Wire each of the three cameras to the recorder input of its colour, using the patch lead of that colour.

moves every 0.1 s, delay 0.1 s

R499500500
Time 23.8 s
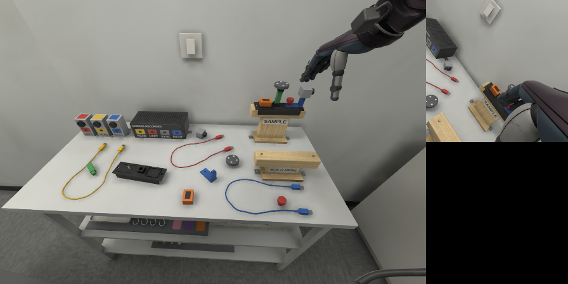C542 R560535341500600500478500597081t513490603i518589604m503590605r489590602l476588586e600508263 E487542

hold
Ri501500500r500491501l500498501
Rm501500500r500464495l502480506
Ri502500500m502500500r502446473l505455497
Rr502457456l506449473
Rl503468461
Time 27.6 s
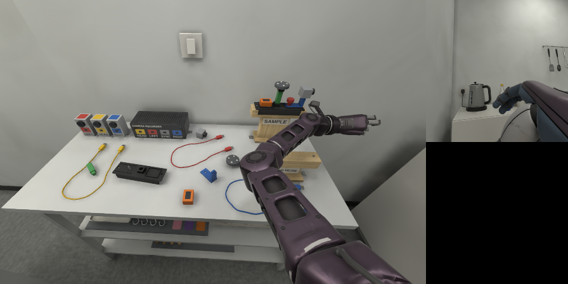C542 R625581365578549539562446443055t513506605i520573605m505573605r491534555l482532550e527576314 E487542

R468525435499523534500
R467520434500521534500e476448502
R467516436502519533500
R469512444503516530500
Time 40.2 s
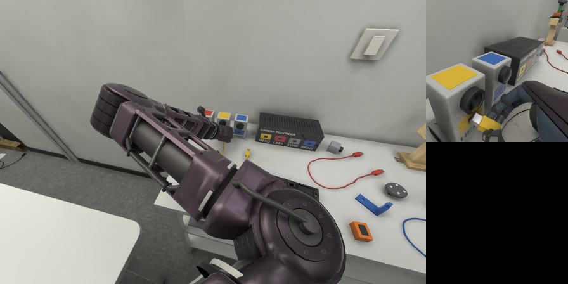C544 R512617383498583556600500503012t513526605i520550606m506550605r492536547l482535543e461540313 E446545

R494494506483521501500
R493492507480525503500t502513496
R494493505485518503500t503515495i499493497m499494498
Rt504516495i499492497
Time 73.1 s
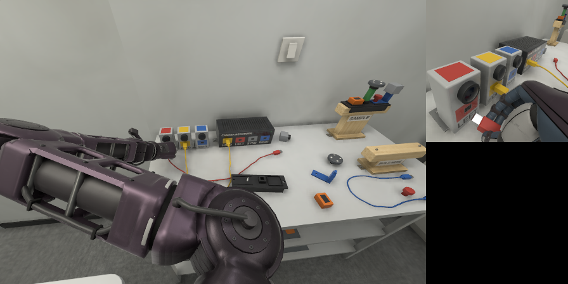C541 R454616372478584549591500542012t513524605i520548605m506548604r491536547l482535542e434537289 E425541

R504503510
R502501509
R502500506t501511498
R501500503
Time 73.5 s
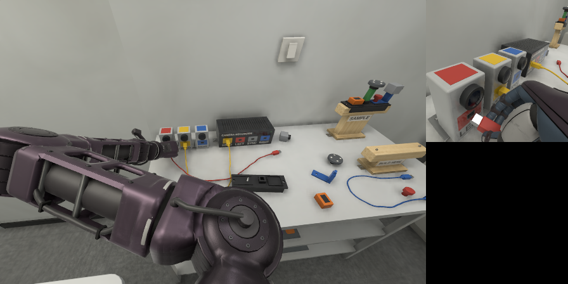C541 R456618376479583552591497542012t513524605i520548605m506548604r491536547l482535542e434541291 E425541

R502501501
R502501500499501500500
R502500500497503499500
R500498501493508497500
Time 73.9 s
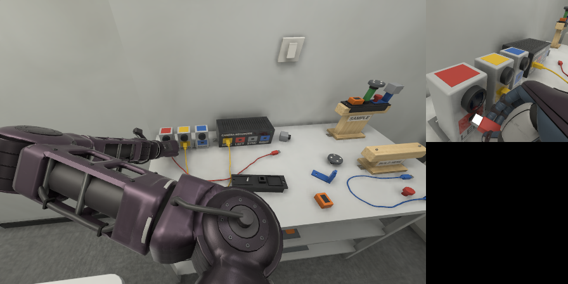C541 R456618377479583551591497541012t512524605i520548605m506548604r491536547l482535542e434542293 E425541

R497496501489514496500
R493493503484521495500
R491492504481525496500t504513496
R493494502485519497500t504515496i498493498m499495498
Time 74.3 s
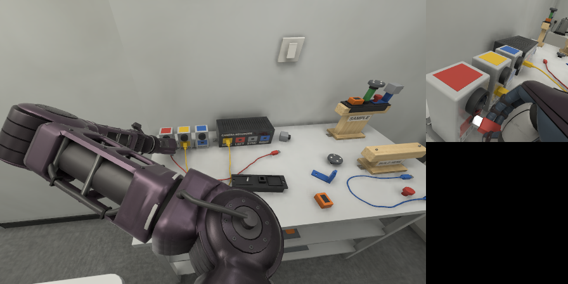C541 R455618378491590542597497526012t511524605i520547605m506549604r491536547l482535542e438536301 E425541

R496496501t505516495i498492497m499494497
Rm499493497
Rt505514496
hold
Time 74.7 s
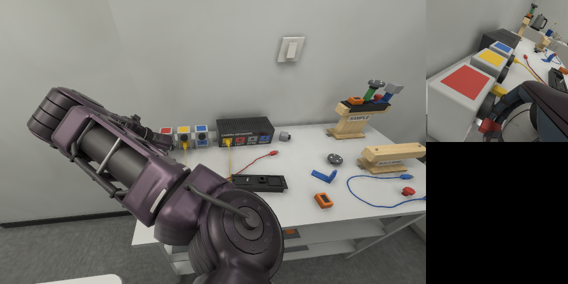C541 R454616378500595531599497510011t511525605i519548605m505549605r491536547l482535542e442535308 E425541

hold
hold
R500500501500499500500t504519493i498489495m500492496r500500501l500500501
R499500502500498500500t506530486i497483492m499486493e499504500
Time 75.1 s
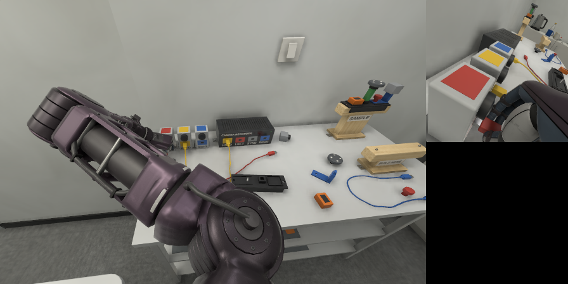C541 R453616378500595531599497510011t512525605i519548605m505549604r491536547l482535542e442535309 E425541

R499500502t507537480i496479489m499483490e497506497
R499500502m499482490e497506497
R498500503501501501500t507537480i495479489r500501499
R498500504502502501500
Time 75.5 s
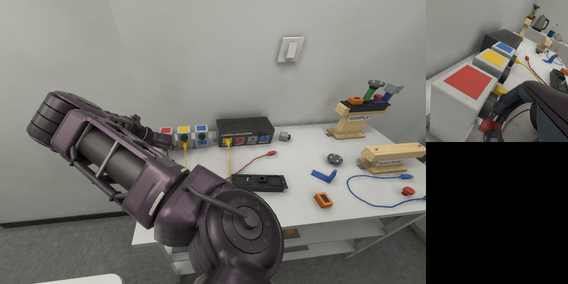C541 R453616379499595530599497511010t512526604i520548605m505549604r491536548l481535543e442536308 E425541

R497500505502504500500i495478489
R497500506502504500500e500510503
R496500508502505500500e500513503
R496500509503506501500e500513503
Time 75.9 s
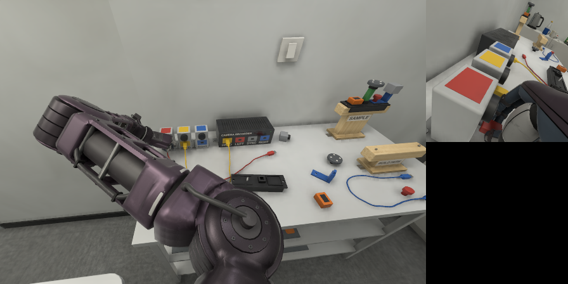C541 R453616380501595532600497506010t510526604i520547605m506549605r491536547l481535543e441539309 E425541

R496500510503506500500t510536480m498481489e501514505
R497501509503506500500e501514505
R497501509503506500500t508537479i496480490m498482490e501515503
R497501509503505501500
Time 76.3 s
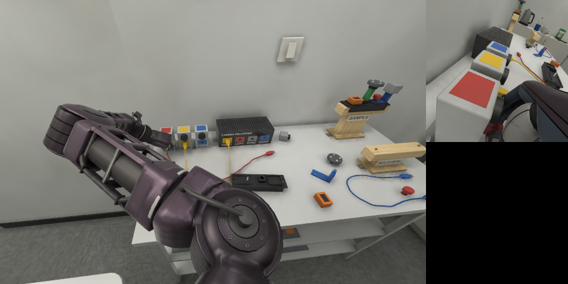C541 R453616382504594534600497497009t508526604i519547605m504549605r491536547l481535543e441543311 E425541

R497501509502503501500
R497501509502502500500
hold
hold
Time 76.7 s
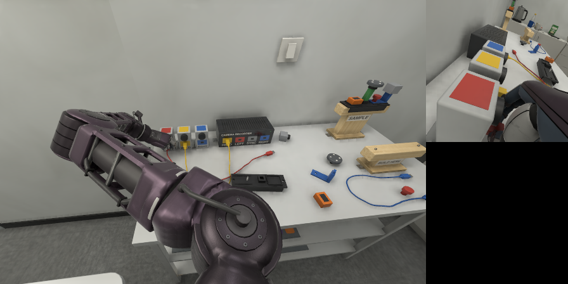C541 R452616382506594534599497491009t506528603i520547605m506550605r491536547l481535543e442546312 E425541

R498501509
R498501509502499501500
hold
R498501509501498500500
R499501506499492500500
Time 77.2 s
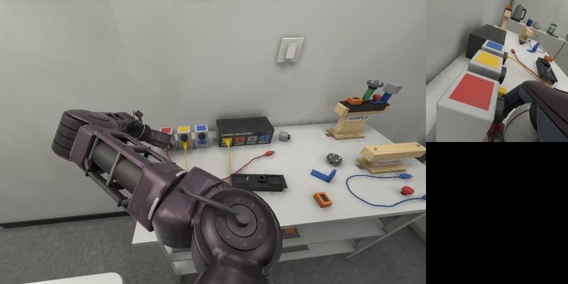C541 R452616382506594535599497490009t506528603i520547605m506550605r491536547l481535543e442546312 E425541

R499501502498486500500
R500501500497483500500
R501501498497484500500
hold
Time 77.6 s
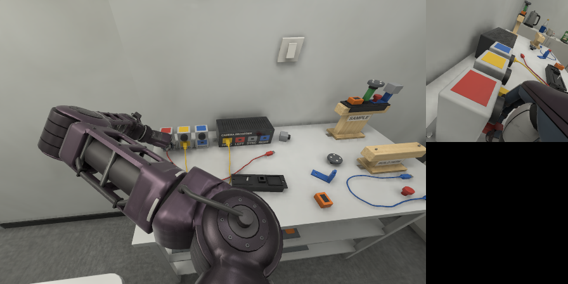C541 R453616381501595532600497505010t509527604i520548606m506549605r491536547l481535543e441543308 E425541

hold
R500500500500498500500t506537479i495480490m498484491
hold
hold
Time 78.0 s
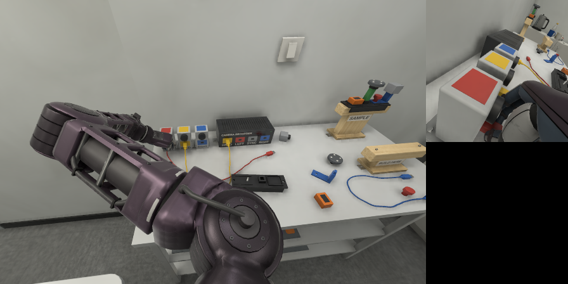C541 R453616380499595531599497511010t511526604i521548606m505549605r491536547l481535543e440540307 E425541

Rt505537479m500483491
Rt502521492i497489496m501491496
Rt501500500i500499500m499500500
R500499499t500498500i500502500m499502500
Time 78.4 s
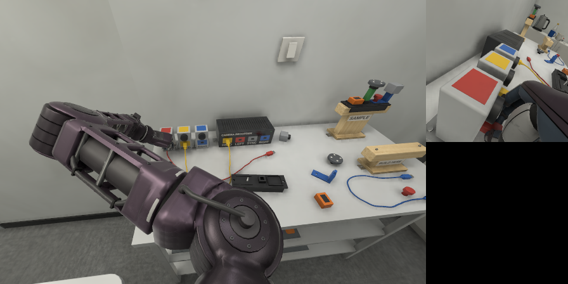C541 R453616380499595531599497511011t510526604i520548606m505549605r491536547l481535543e440540307 E425541

R500498499t500496500i501504500m499504500
R500496498t501492500i501512500m500510500r500500501l500500501
R500493496501500500500t502484500i501522499m500519500r500498505l500500503
R501489492502500500500t502488500i500522498m501515500r500499503l501498504
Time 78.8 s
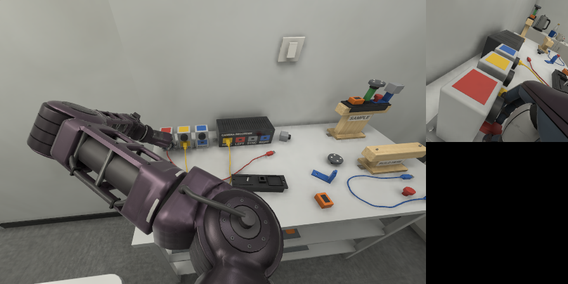C541 R453615380499595531599497512025t511519604i521557606m504557605r491536548l481535544e440540306 E425541

R502485486503500500500t501493500i498510499r500498505l500499502
R503484479505500501500i498500500m501502500r500500503l501498503
R504484475506500501500i499496501
R504487476506500501500r500500502l501499502
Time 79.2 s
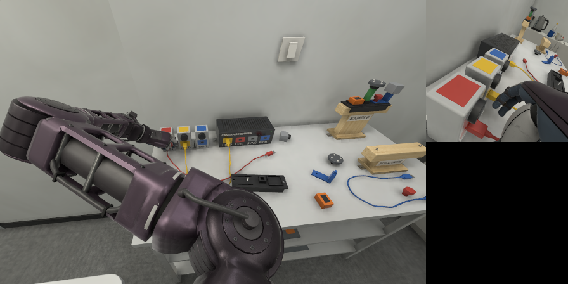C541 R453610375498593535599498512048t512509604i520571605m505569605r491534553l482533548e438535300 E425541

R503491481504500500500l500500502
R502495488
R501498494501501500500r500500501
hold
